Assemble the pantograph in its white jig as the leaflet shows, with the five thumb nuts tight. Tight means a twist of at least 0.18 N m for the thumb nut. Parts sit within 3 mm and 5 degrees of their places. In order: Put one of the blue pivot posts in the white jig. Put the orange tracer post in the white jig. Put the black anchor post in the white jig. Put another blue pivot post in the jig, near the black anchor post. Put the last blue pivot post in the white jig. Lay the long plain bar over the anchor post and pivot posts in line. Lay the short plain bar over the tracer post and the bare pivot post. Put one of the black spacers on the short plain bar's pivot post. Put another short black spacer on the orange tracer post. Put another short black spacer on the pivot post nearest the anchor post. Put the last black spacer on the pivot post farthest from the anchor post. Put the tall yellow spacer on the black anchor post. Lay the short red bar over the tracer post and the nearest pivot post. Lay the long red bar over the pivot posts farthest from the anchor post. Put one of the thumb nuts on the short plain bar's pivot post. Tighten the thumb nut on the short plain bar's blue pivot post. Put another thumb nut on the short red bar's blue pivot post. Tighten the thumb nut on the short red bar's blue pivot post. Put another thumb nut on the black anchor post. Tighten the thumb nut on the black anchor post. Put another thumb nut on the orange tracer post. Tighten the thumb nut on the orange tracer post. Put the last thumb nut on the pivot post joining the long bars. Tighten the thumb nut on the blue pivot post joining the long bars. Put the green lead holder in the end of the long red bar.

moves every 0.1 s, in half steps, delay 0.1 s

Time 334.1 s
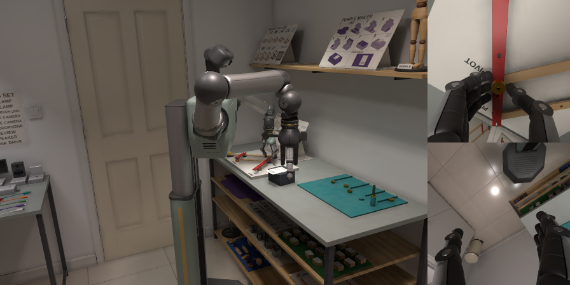C515 R560605534500600499520501598126t500425645i523574647m500574647r477574647e494528501 L582681801499600501415499552026t500522645i523480647m500479647r477481646e525566778

Lt500497500i500501500m500501500r500501500
L497498499500500500500t500494498i500502499m500504499r500502499
Lt500488495i500504498m500507497r500504498
L497498499500506500500t500484493i500507497m500511496r500507497
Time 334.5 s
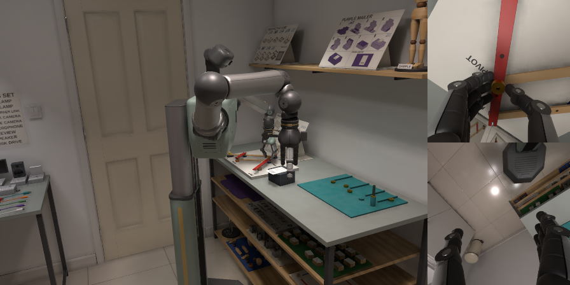C515 R560605534500600499520501598126t500425645i523574647m500574647r477574647e494528501 L582681801499600501413499549023t500520645i523483646m500479647r477484646e525566779

L497498499500542500500t500486494
L499496498500580500500t500487495i500505499m500514496r500505499
L499496498500598500500
L499496498500602500500i500502500m500516495
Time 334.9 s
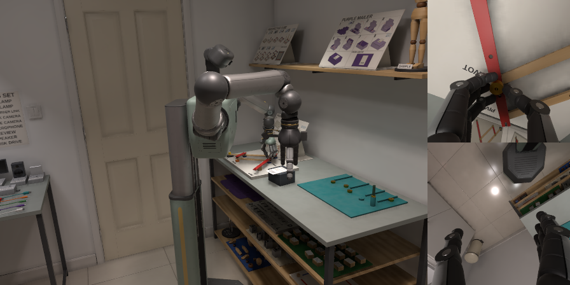C515 R560605534500600499520501598126t500425645i523574647m500574647r477574647e494528501 L582681801499600500438499579020t500515643i523490644m500478647r477490644e525566778

L499498498500604500500i500502500
L499498498499602498500t500490496r500501500
L497496497499602498500t500490497
L497496497500602500500t500491497e498500501
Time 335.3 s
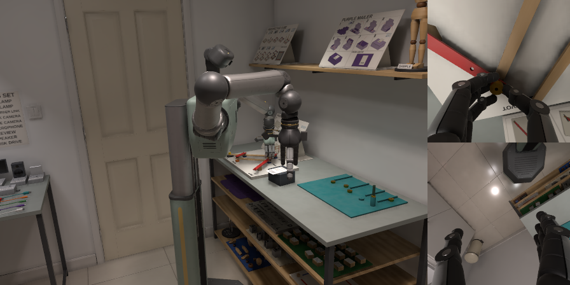C515 R560605534500600499520501598126t500425645i523574647m500574647r477574647e494528501 L582681801499600500519500598019t500516644i523492644m500479647r477491644e526565778

L497498497500602500500t500491497i500499501m500514496r500499501
L499498496500600500500t500492497i500498501m500513496
L499498496502602499500m500511497r500498501
L499498496500600500500t500494498i500498500m500510497
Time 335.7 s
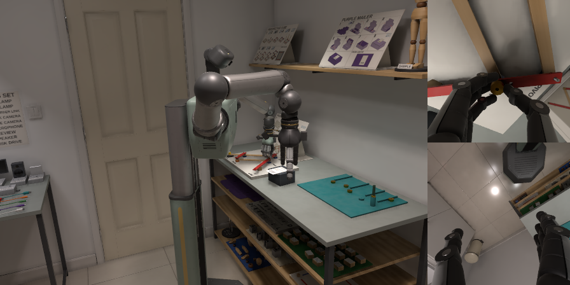C515 R560605534500600499520501598126t500425645i523574647m500574647r477574647e494528501 L583681801499600501581500558019t500516644i523491645m500480647r477491645e527564778

L497496497500592500500i500498500m500509497r500498500
L497498497499586498500t500495499m500511497
L495498497499582498500m500510497
L495498497500582500500t500494498e496500501
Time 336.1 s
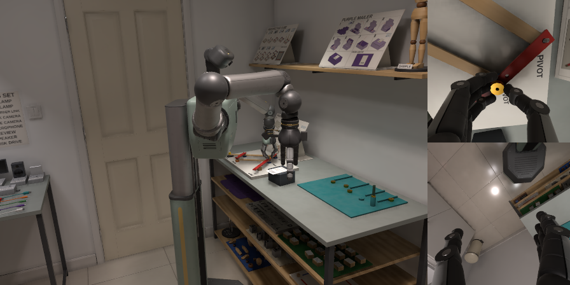C515 R560605534500600499520501598126t500425645i523574647m500574647r477574647e494528501 L583681801499600501600501496020t500518645i523489645m500480647r477489645e527563778

L497498497500580500500
L497498497500580500500
L497498497500580500500
L495498497500580500500
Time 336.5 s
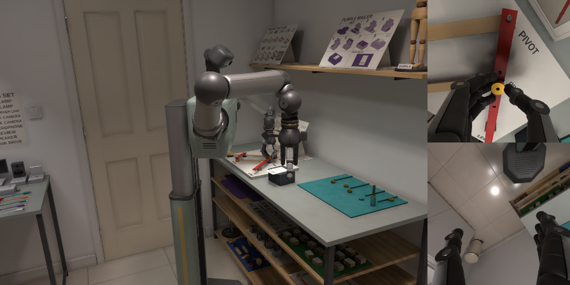C515 R560605534500600499520501598126t500425645i523574647m500574647r477574647e494528501 L583681801499600501580501441020t500518645i523489645m500481647r477489645e527563778

L496498499499580498500
L497498499499574498500
L497498499500548500500
L495498497500518500500
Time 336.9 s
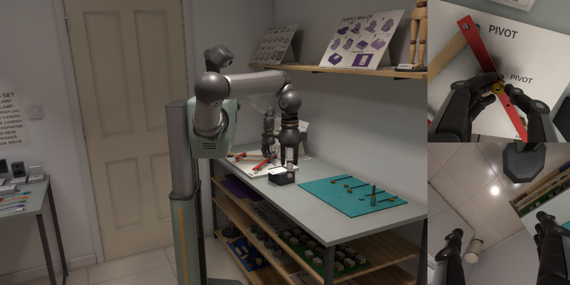C515 R560605534500600499520501598126t500425645i523574647m500574647r477574647e494528501 L583681801500600500542501409021t500518645i523489645m500480647r477489645e528562778

Lt500492497
Lm500510497
Lt500494498m500508498
Lt500498499m500503499
Lt500501500m500499500
Li500499500r500499500
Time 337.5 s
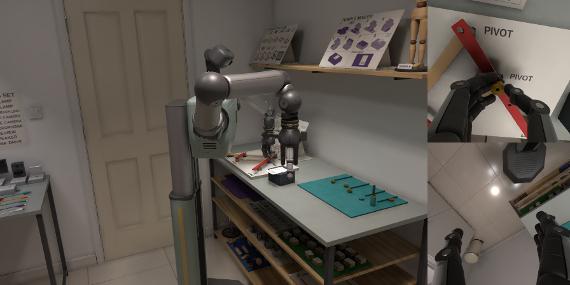C515 R560605534500600499520501598126t500425645i523574647m500574647r477574647e494528501 L583681801500600500541501409022t500519645i523489645m500479647r477489645e528562778

Lt500501500i500498500m500499500r500498500
Lt500501500
Lt500503500i500496500m500497500r500496500
Lt500506500i500492501m500495500r500492501
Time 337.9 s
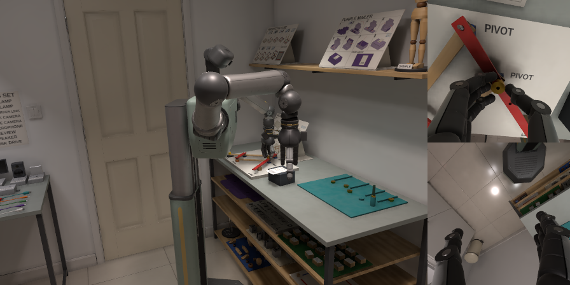C515 R560605534500600499520501598126t500425645i523574647m500574647r477574647e494528501 L582681801499600500541501409025t500521645i523487645m500478647r477487645e528562778

Lt500506499i500491501m500496499r500491501
Lt500504499i500492501m500499499r500492501
Li500495501m500501499r500495501
Li500497501
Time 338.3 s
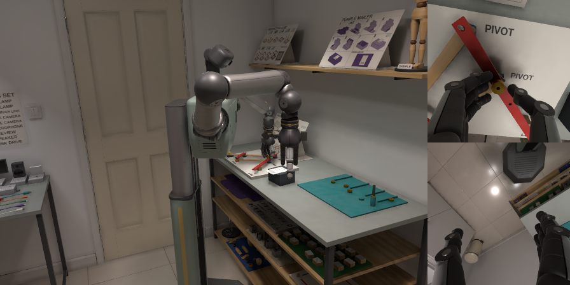C515 R560605534500600499520501598126t500425645i523574647m500574647r477574647e494528501 L582681801499600500541501409034t500526645i523478646m500475647r477478646e528562778

Lm500501500
hold
Lt500499500
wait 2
L497480499t500504500i500495500m500496500r500495500
L497462499
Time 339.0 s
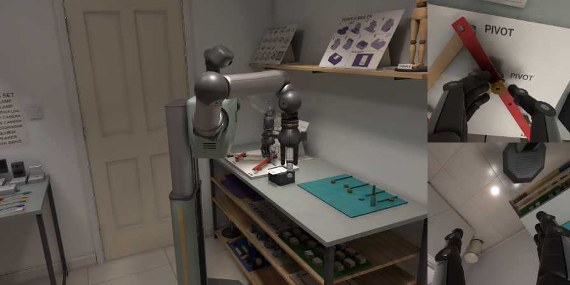C515 R560605534500600499520501598126t500425645i523574647m500574647r477574647e494528501 L582679801500600500541500409033t500526644i523476647m500475646r477476646e527561778

L498450501i500496500
L497452499e487486500
L497468499
hold
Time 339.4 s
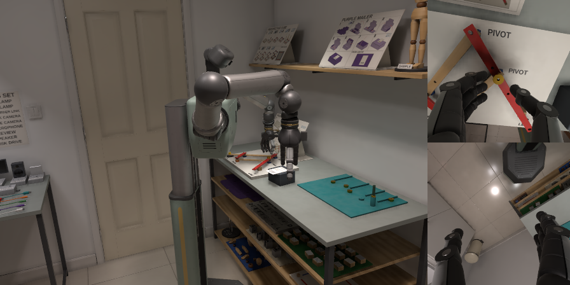C515 R560605534500600499520501598126t500425645i523574647m500574647r477574647e494528501 L582670801500600500541501409040t500530644i523472647m500472646r477472646e524557777

hold
hold
hold
B502499493
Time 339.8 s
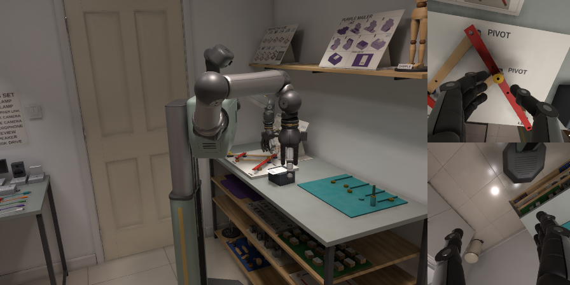C515 R560605534500600499520501598126t500425645i523574647m500574647r477574647e494528501 L582671801499600500541500409041t500530644i523472647m500472646r477472646e524557777

B504498482
B507496469
B510494457
B513492447
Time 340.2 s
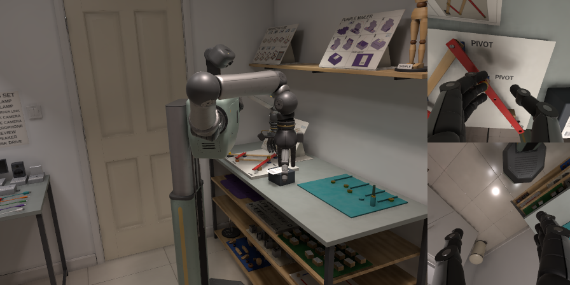C515 R553605526500600499529501596126t500425645i523574647m500574647r477574647e485528499 L598671790500600500533500406041t500530644i523472647m500472646r477472646e539557771

B515491438
B517490431
B518489427
B518489424
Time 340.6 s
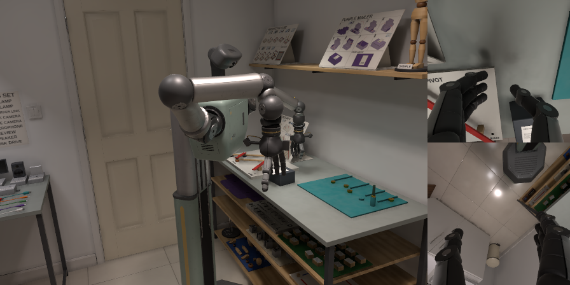C515 R535605508500600499547501588126t500425645i523574647m500574647r477574647e463528496 L633671757500600500514500401041t500530644i523472647m500472646r477472646e570557752

B517489424
B517489426
B516490431
B514491439
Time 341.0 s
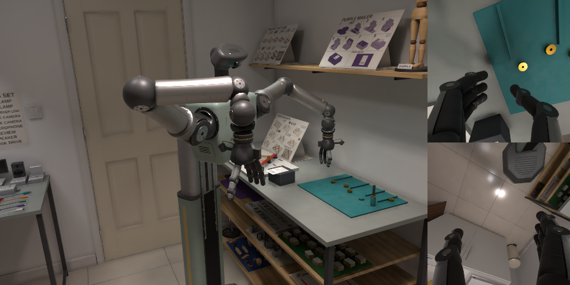C515 R511605494500600500566500575126t500425645i523574647m500574647r477574647e438528498 L661671715500600501492501400041t500530644i523472647m500472646r477472646e599557724

B512492448
B510494458
B508496470
B505498482
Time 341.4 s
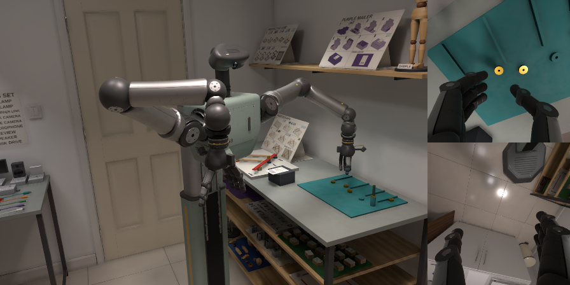C515 R495605488500600500575500566126t500425645i523574647m500574647r477574647e423528501 L673670688500600501479501402041t500530644i523472647m500472646r477472646e613557704

hold
hold
hold
hold
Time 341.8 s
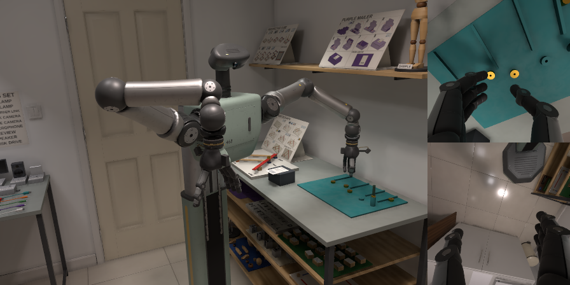C515 R494605488500600500576501565126t500425645i523574647m500574647r477574647e422528502 L674671686500600500477500403041t500530644i523472647m500472646r477472646e614557703

hold
hold
hold
hold
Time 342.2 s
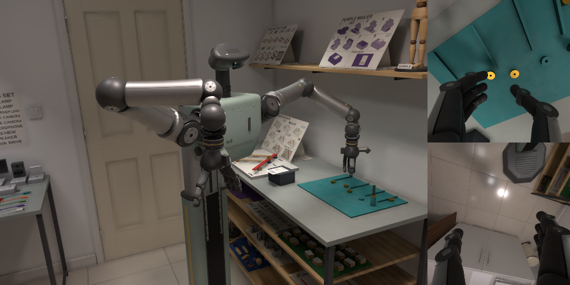C515 R495605487499600500576501565126t500425645i523574647m500574647r477574647e423528502 L674671686500600501478500403041t500530644i523472647m500472646r477472646e614557703

L494500496500486500500i500501500m500501500
L492502490500472500500m500501500
L492504488500466500500t500495500i500503500m500503500r500502500
L492504488500464500500t500500501i500501500m500501500r500501500
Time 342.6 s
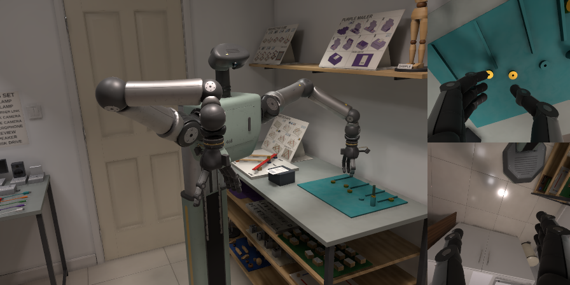C515 R494605488499600500576501565126t500425645i523574647m500574647r477574647e423528502 L674671684500600500491500400040t500530644i523473647m500472646r477472646e614557703

L490504489500464500500t500498500i500501500m500501500
L490504489500464500500t500493498i500505499m500504499r500504499
L492504488500464500500t500499500i500501500m500501500r500501500
L491504486500464500500i500499500
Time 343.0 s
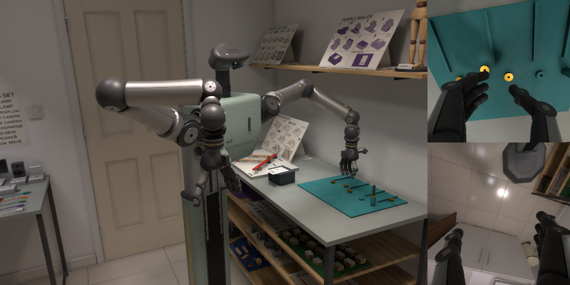C515 R494605488499600500576501565126t500425645i523574647m500574647r477574647e423528502 L672673681500600500521500402032t500525644i523476646m500475646r477475646e614558703

L492506488500464500500t500503501
L492506488502464499500i500498500m500499500
L492506488502464499500
L490506489499464498500
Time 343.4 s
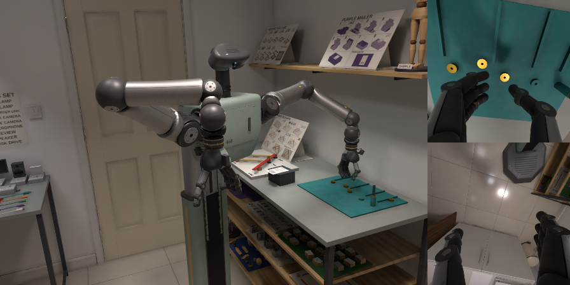C515 R494605488499600500576501565126t500425645i523574647m500574647r477574647e423528502 L671674679500600501544501410035t500527645i523474646m500475646r477474646e615559703

L490508489499466498500
L492510488500464500500
L492510488500464500500
L492512488500464500500
